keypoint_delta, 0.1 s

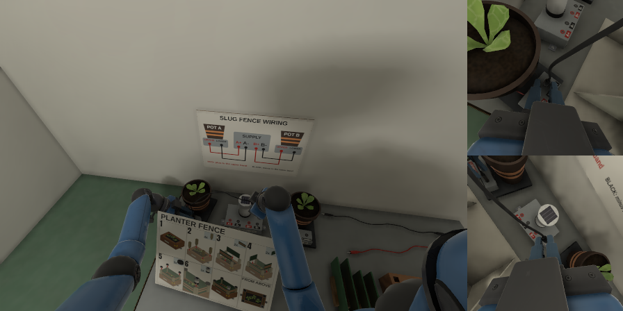R 82 681 433, -16 87 46, 57 -30 77, 11. L -191 813 467, 66 74 9, 14 0 -99, 20. Base. Camera 1731, 0 69 72, 100 0 0

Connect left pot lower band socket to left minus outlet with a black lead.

R500500500506497508494504491 L490478498 B500500500
